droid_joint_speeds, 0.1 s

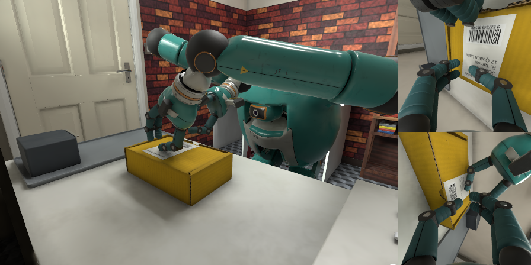R joints 142 42 -97 133 43 -103 125, 515 -11 106, 91 -1 -42, 42 -1 91, 11, tips 0 -12 143, 12 17 147, -12 17 147. L joints 116 51 -63 78 114 -68 -39, 605 -24 89, 0 -64 -77, 0 77 -64, 15, tips 0 16 145, 12 -16 147, -12 -16 146. Torso joints 300. Base. Camera 882 371 252, -69 -66 -30, -69 72 -2

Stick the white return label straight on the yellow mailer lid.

[0.00, -0.05, 0.03, 0.02, 0.04, -0.06, 0.04, 0.87, 0.000, 0.000, 0.000, 0.000, 0.000, 0.000, 0.000, 0.000, 0.000, 0.00, 0.00, 0.00, 0.00, 0.00, 0.00, 0.00, 0.78, 0.000, 0.000, 0.000, 0.000, 0.000, 0.000, 0.000, 0.000, 0.000, 0.000, 0.000, 0.000, 0.00]
